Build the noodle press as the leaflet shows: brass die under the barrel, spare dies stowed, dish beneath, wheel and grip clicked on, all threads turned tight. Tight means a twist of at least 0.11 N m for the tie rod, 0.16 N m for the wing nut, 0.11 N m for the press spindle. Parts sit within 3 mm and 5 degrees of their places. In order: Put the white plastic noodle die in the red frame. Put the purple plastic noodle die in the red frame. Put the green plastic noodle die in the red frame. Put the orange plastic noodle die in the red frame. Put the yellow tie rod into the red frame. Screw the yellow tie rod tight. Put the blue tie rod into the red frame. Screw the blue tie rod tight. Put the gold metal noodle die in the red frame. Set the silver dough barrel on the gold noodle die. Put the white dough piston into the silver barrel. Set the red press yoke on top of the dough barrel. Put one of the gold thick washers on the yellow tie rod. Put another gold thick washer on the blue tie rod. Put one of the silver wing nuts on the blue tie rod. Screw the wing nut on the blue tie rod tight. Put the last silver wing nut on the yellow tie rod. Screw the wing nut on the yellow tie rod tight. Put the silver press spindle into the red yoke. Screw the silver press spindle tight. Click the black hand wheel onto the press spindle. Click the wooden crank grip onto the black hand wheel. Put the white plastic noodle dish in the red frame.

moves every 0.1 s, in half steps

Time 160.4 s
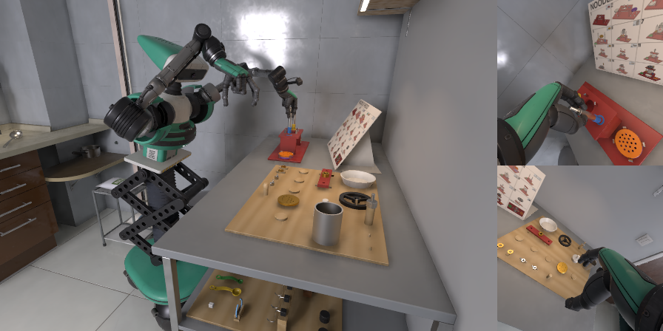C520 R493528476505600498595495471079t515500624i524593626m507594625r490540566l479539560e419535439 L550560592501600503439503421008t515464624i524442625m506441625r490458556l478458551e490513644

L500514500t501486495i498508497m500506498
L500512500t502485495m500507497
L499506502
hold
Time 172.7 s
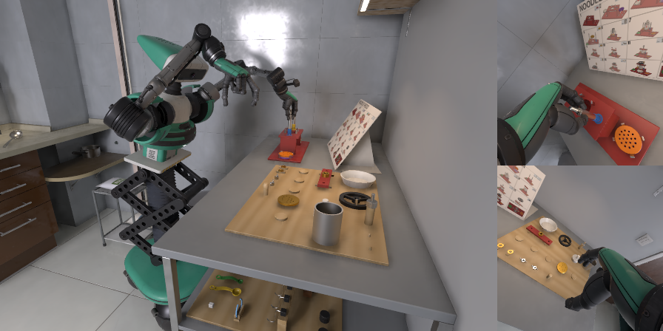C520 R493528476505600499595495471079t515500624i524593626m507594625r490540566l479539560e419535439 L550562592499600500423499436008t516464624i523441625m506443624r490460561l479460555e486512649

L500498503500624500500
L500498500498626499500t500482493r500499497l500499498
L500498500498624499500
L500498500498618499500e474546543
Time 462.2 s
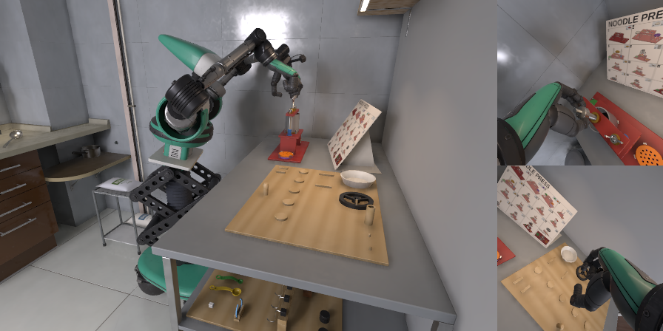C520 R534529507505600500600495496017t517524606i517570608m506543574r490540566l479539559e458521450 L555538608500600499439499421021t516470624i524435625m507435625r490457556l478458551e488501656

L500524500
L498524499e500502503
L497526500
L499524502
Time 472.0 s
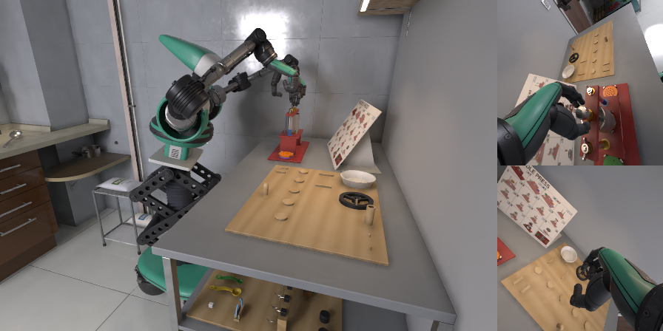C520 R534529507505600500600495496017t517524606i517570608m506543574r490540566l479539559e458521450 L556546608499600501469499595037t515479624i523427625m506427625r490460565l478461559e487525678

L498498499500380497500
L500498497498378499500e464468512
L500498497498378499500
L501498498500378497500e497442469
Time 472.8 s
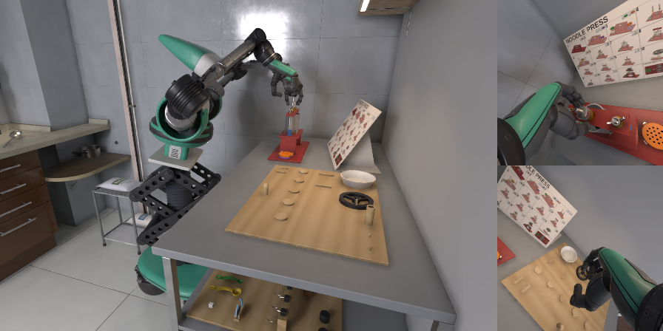C520 R534529507505600500600495496017t517524606i517570608m506543574r490540566l479539559e458521450 L555546608500600499410499455037t515479624i523427625m506427625r490460566l478461560e484506668

L500498500503378500500t500497500i500502500m500503500
L500498500503378500500t500491500i500508500m500509500e543474393
L498500499502382501500t500497500i500503500m500502500
L498500499502402501500t501493499i500502500m500503499r500500499l500500499e529490412
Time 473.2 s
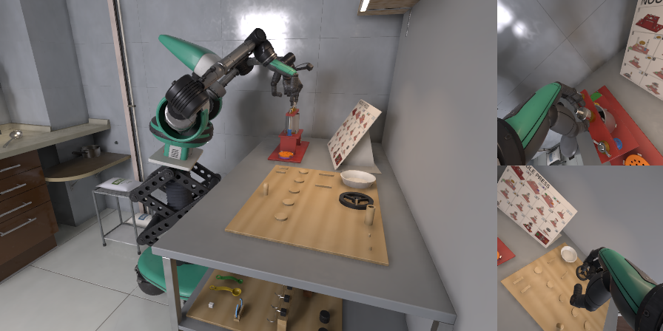C520 R534529507505600500600495496017t517524606i517570608m506543574r490540566l479539559e458521451 L555546608501600499475499403027t514474625i523432625m506433625r490460566l478461560e492500648

L500500500502426501500t502488497i500504499m500504498r500500497l501500497e510484425
L500496500503460500500t502480494i499509498m499510497
L499498502502490501500t502481494i499508498r500500497l501499497
L500498503500524500500t503481494i499507498r500500497l501499497
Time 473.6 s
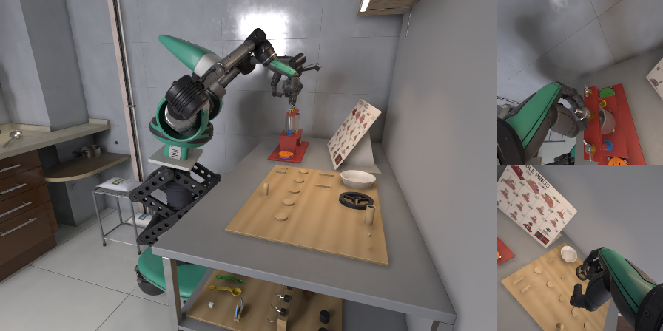C520 R534529507505600500600495496017t517524606i517570608m506543574r490540566l479539559e458521450 L556546608500600501508501400021t514471624i523435625m506436624r490460562l479461556e494499638

L499498504500552500500i499508498m500507497r500500497e478486536
L499498504500584500500r500500497l500500498
L500500503500608500500i499507498r500499497l500500498e459496586
L500500503500620500500l500500498e467524608
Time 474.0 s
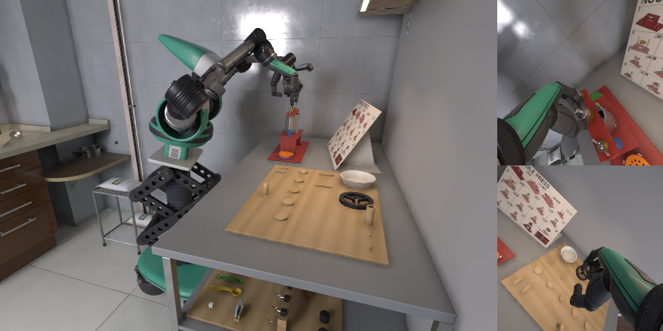C520 R534529507505600500600495496017t517524606i517570608m506543574r490540566l479539559e458521450 L555547608500600500456500410021t515471624i523435625m506436624r491460559l479460553e488497650

L499500502502622501500e475554617
L502500501500622500500t501482494r499499499l500499499
L502500501500622500500
L500498500500622500500
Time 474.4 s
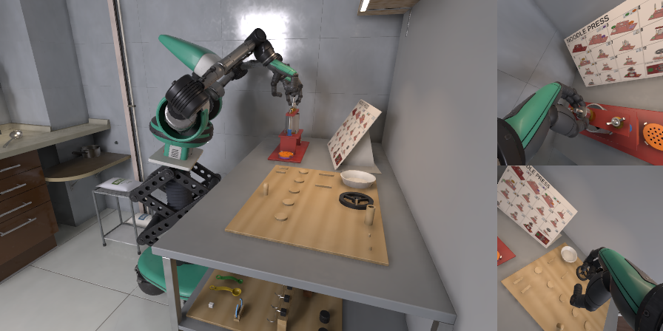C520 R534529507505600500600495496017t517524606i517570608m506543574r490540566l479539559e458521450 L555547608499600500403499474021t515471624i523435625m506436624r490459557l479459552e482508671

L500500500500622500500t500482495r500499499l500499499
L500500500498622499500e487560547
L500500500498622499500
L500500500500622500500
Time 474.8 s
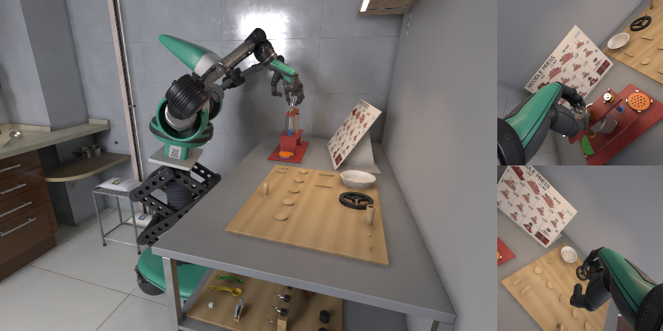C520 R534528507505600500600495496017t517524606i517570608m506543574r490540566l479539559e458521450 L555547608499600501418499557021t515470624i523434625m506436624r490458556l478458551e480521681

L500500500500622500500e536528486
L500500500500622500500
L500500500499618502500
L498500499499598502500
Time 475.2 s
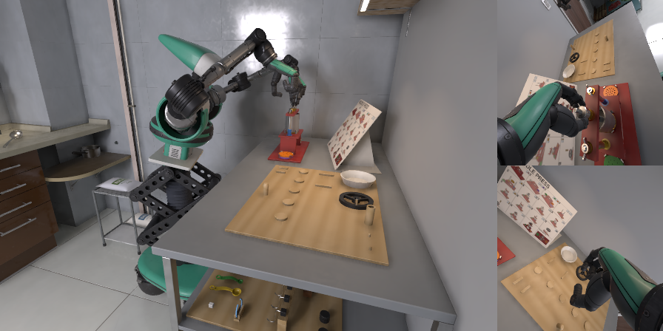C520 R534529507505600500600495496017t517524606i517570608m506543574r490540566l479539559e458521450 L556547608500600501489499599020t514470624i523434625m506435624r490458556l478458551e490525675

L498500499500574500500e541498451
L497500500500540500500
hold
L497500500501502498500
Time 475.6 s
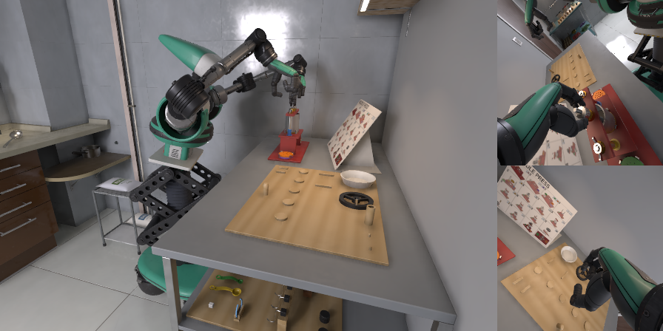C520 R535529507505600500600495496017t517524606i517570608m506543574r490540566l479539559e458521450 L556547608500600500523501597021t514470624i523434625m506435624r490458556l478458551e496525668

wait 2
Lt501487496i499506498m500506498r500499500
Lt500495499i500502500m500502500
Lt500501500i500499500m500499500r500501500
Lt500501500i500499500m500499500r500501500
Lt500501500i500498500m500498500
Lt500502500i500497500m500498500
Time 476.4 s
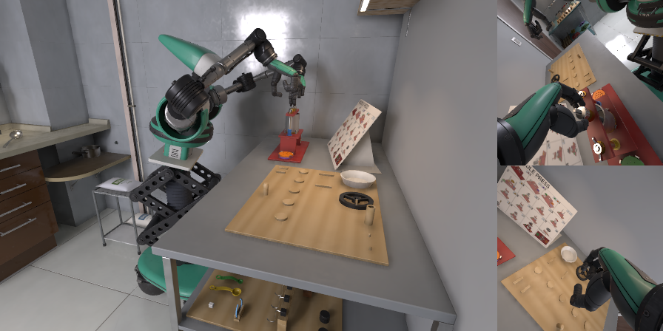C520 R534529507505600500600495496017t517524606i517570608m506543574r490540566l479539559e458521450 L556547608500600500523500597025t513473624i523433625m505433625r490458556l478458551e496525668

Lt501506500i500494500m500494500r500500501l500501501
Lt501506500i500496500m500494500r500502503
L500498500m501496500r500501506l501502505
Lt501502500l501501504
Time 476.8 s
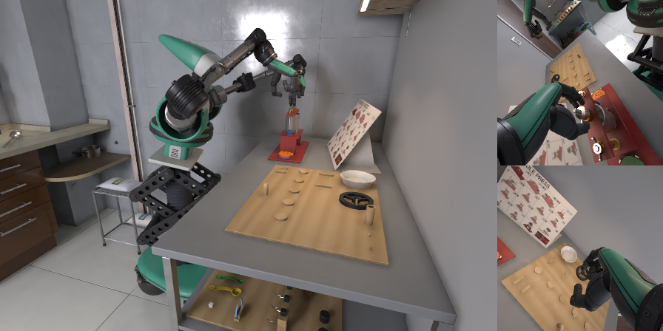C520 R534529507505600500600495496017t517524606i517570608m506543574r490540566l479539559e458521450 L556547608500600500523500597036t514479624i523428625m506427625r490460560l478460553e496525668

L500498500500496500500r500500503
L498500499500476500500r500500502l500500502
L497500500500448500500r500500502
L499498502500416500500r500500502l500500502
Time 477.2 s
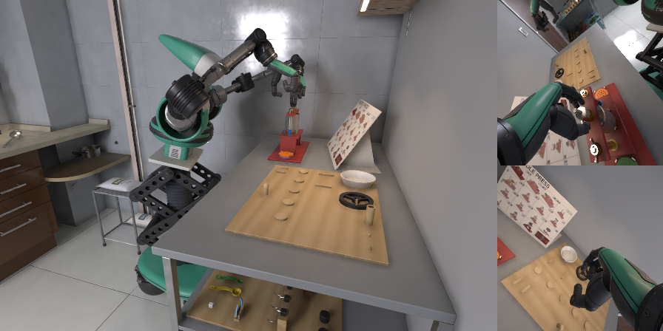C520 R534529507505600500600495496017t517524606i517570608m506543574r490540566l479539559e458521450 L556547608500600501506499600037t515479624i523428625m506427625r490459563l478461557e493526672

L499498502498394499500r500500502l500500502e437490557
L497498500498382499500r500500502
L497498500498380499500l500500501
L498498499498378499500l501500501e464468512
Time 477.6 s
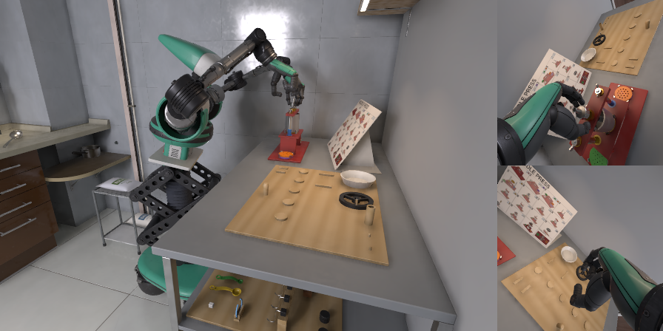C520 R534528507505600500600495496017t517524606i517570608m506543574r490540566l479539559e458521450 L555547608499600501432499574037t515479624i523428625m507427625r490459566l478461559e482523681

L501498498500378497500
L501498498500380497500e499442467
L501498498501380498500
L501498498501378498500e528432427
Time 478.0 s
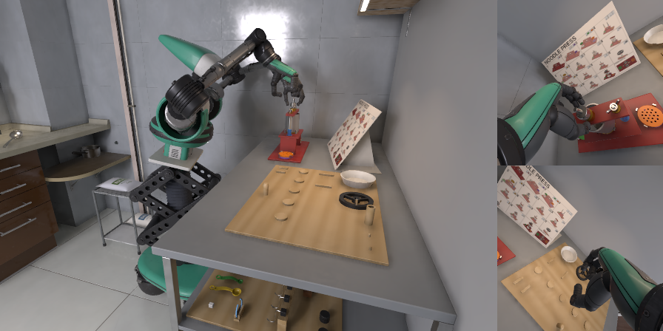C520 R534529507505600500600495496017t517524606i517570608m506543574r490540566l479539559e458521450 L555547608499600499400499497037t515479624i523428625m507427625r490459566l479461559e481513676

L501498498501378498500
L500498500503378500500e540444400
L500500500502378501500t500497500i500501500m500502500
L500498500502378501500t500492500i500507500m500507500e545474394
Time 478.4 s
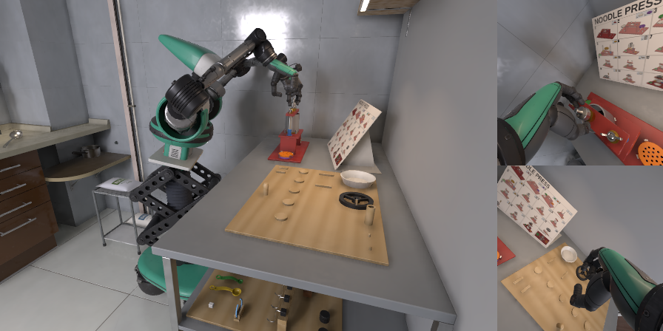C520 R534529507505600500600495496017t517524606i517570608m506543574r490540566l479539559e458521450 L556547608500600499437499422036t515479624i523428625m507428625r490459566l479461559e488502658

L500500500502382501500t500495500i501505501m500505501e538484396
L499498502503400503500t500495499i500501500m500502500r500500499e525486408
L499498502502426501500t501489497i499503499m500503498r500500497l500500498e512488429
L499496502502460501500t502482495i499507498m499506497
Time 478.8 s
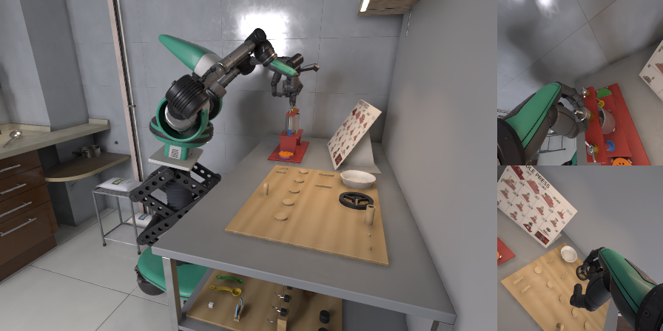C520 R534529507505600500600495496017t517524606i517570608m506543574r490540566l479539559e458521450 L556547608500600500503500400025t514473624i523433625m506433624r490459565l479461559e494499640

L499498502502490501500t502482495m499506498r500500497l500500497
L500500503500524500500t503482495i499507498m500507498r500500497
L499500504500554500500t503482495i499507498l501499498e479488537
L499500504500584500500r500500497l501499498
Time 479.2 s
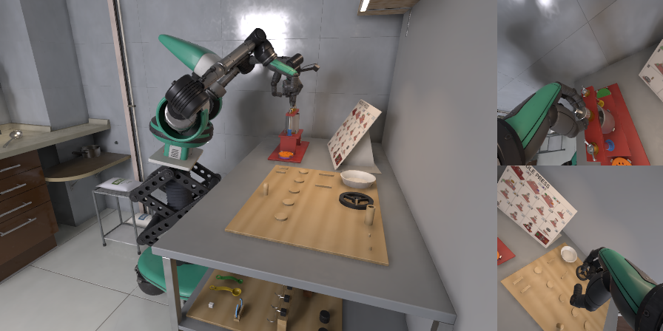C520 R534529507505600500600495496017t517524606i517570608m506543574r490540566l479539559e458521450 L556547608500600500491500400021t514471624i523435624m506436623r490460561l479460556e492498642

L500500503502608501500l500499498
L500500503502620501500r500500497l500500498
L499500502502624501500t501482494l500500498e473552616
L500500503500624500500
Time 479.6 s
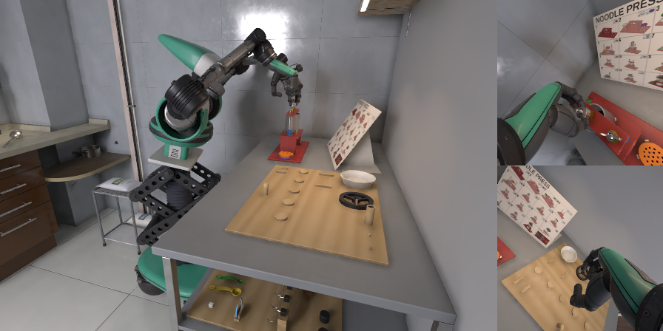C520 R534529507505600500600495496017t517524606i517570608m506543574r490540566l479539559e458521450 L555547608499600500423500436021t515470624i523434625m506435624r491460558l479460553e485502661

L500500503500622500500i499508498r499499498l500499498
L500500500500622500500
L500500500500622500500
L500500500500624500500t501483495r500498499e484558547
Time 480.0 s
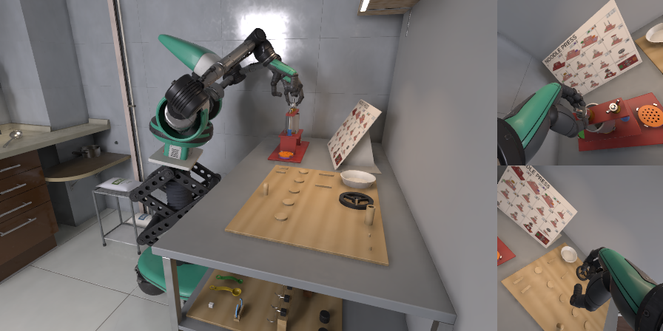C520 R534529507505600500600495496017t517524606i517570608m506543574r490540566l479539559e458521450 L555547608499600501401499517021t514470623i523434625m506435624r490459556l478459551e481516678

L500502500498622499500
L500502500498620499500
L499502502500620500500
L500502500500622500500e554518464
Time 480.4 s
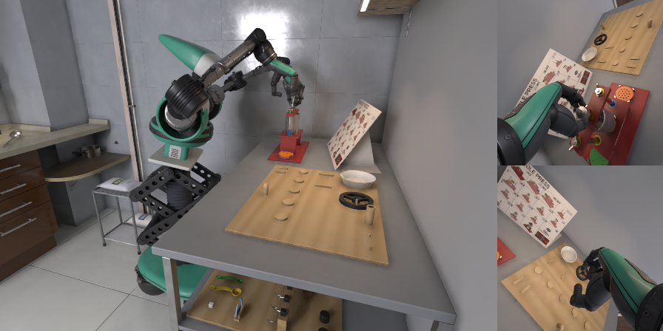C520 R534529507505600500600495496017t517524606i517570608m506543574r490540566l479539559e458521450 L555547608500600501449499586021t514470624i523434625m506435624r490457556l478459551e484525680

L500502500499618502500
L498500499499598502500
L498500499502574501500
L497500497502542501500
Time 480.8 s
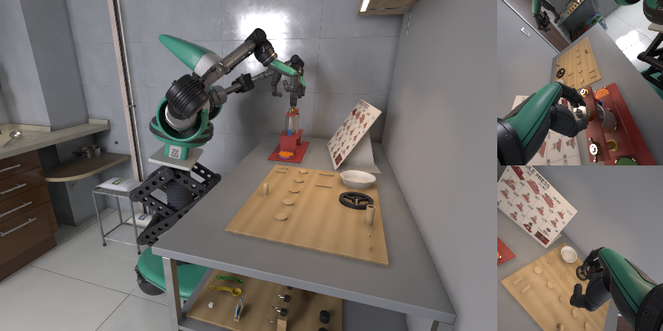C520 R535529507505600500600495496017t517524606i517570608m506543574r490540566l479539559e458521450 L556547608500600499516501599021t514470624i523434625m506435624r490457556l478459551e495527670

L496500499
hold
L497500500503500500500
Lt502487496i499506498m500505498
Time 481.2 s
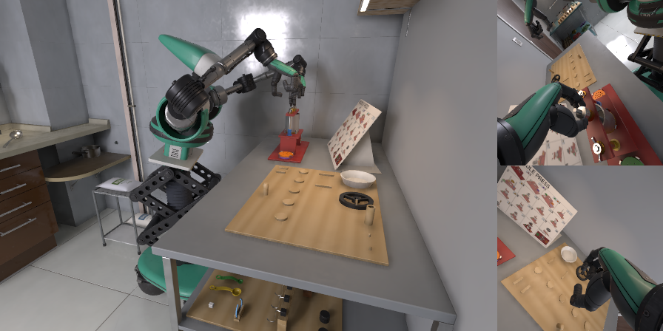C520 R534529507505600500600495496017t517524606i517570608m506543574r490540566l479539559e458521450 L556547608500600499523501597021t514470624i523435625m506435624r490457556l478459551e496527669

Lt501496499i500502500m500502500
Lt500501500i500499500m500499500
Lt500501500
Lt500501500i500498500m500498500
Lt500502500i500497500m500497500
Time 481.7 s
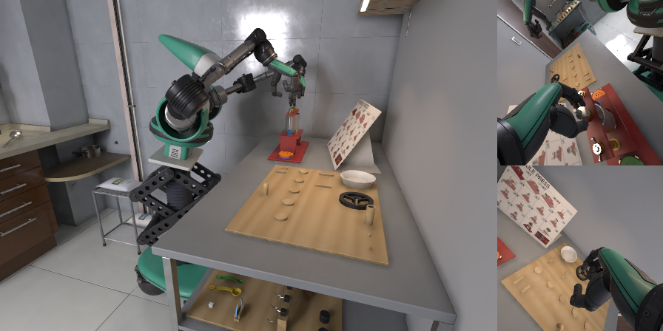C520 R534529507505600500600495496017t517524606i517570608m506543574r490540566l479539559e458521450 L556547608500600500523500597025t513473624i523433625m506433624r490457556l478459551e496527668

Lt501506500i500495500m500495500r500501501l500501501
Lm500495500r500501502l501502503
Lm500497501r500502506l500502505
Lr500501504
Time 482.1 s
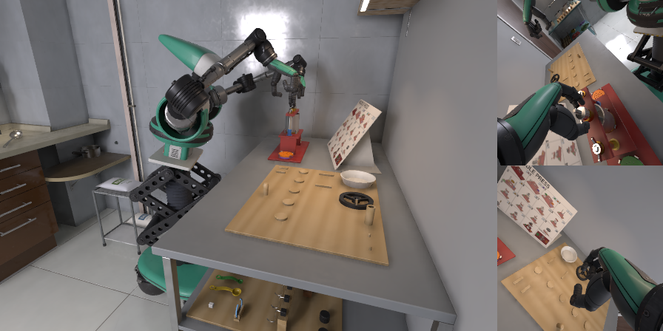C520 R534529507505600500600495496017t517524606i517570608m506543574r490540566l479539559e458521450 L555547608500600500523500597036t514478624i524428625m506428624r490459559l479461554e496527669

L500500500500496500500i500499501e495494503
L500500500500476500500t501501500r500500502l501500502e482494519
L500498500500448500500
L499498502498416499500r500500502
